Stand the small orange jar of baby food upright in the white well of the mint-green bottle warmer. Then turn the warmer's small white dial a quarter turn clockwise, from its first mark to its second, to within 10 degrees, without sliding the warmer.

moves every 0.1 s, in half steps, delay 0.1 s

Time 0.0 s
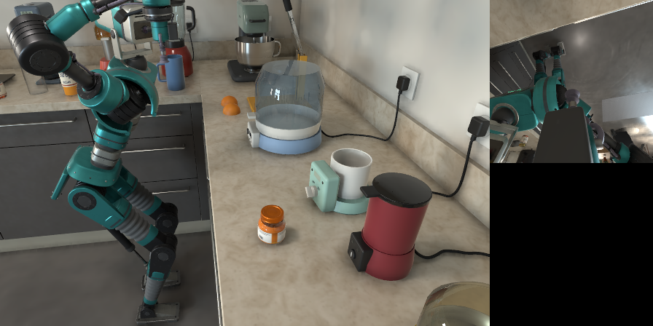C531 R449551461500600500514500401040e395533423

hold
R511508485502506500500e513512485
R529520462502516498500e526530466
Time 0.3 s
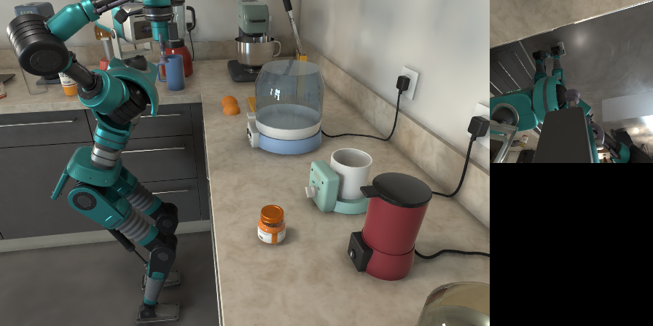C531 R450552460500600501512501401040e396534422

R546532440504524496500
R553538430506530496500
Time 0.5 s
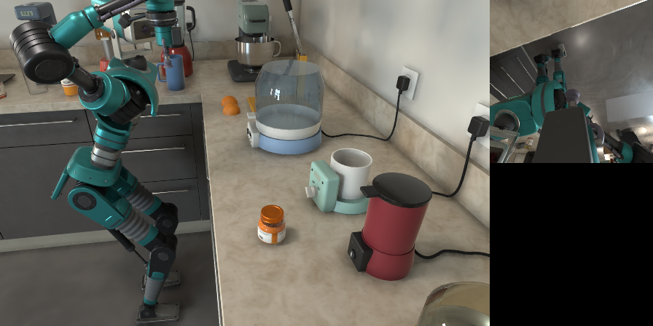C531 R455555453502600502503502400040e399538418

R555538428508532495500e508524479
R557540426508530495500e507518485
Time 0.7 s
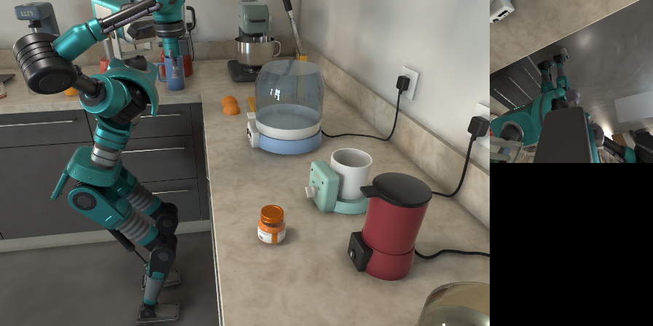C531 R461560445503600505491505401040e401542415

R557540426506532496500e513520485
R558540423506532496500e519522485
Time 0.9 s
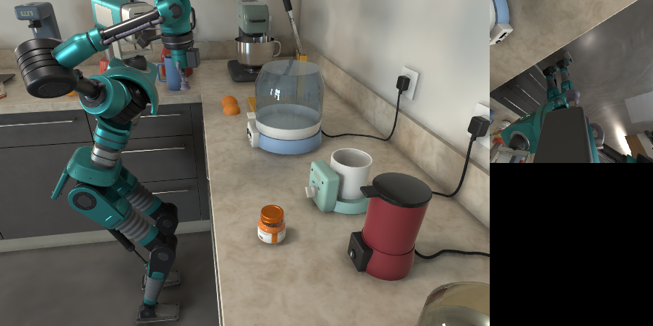C531 R467564437505600507479508403040e402544413

R558540423508532495500e523520484
R557540426508532497500
